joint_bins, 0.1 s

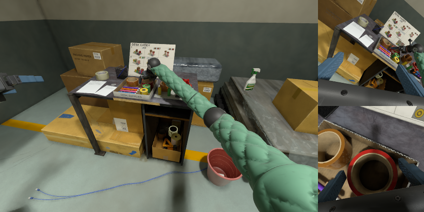R joints 66 15 -47 67 -138 73 16, 1095 -54 54, 58 21 -79, 35 -94 0, 110. L joints 24 48 15 143 55 -88 -134, 603 386 288, 90 -21 -38, -8 -94 33, 110. Torso joints 462. Base. Camera 148 -10 487, 80 -12 -59, -14 -99 0

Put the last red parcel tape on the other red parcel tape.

127 128 128 128 128 127 128 254 128 128 128 128 128 128 128 255 128 128 128 128
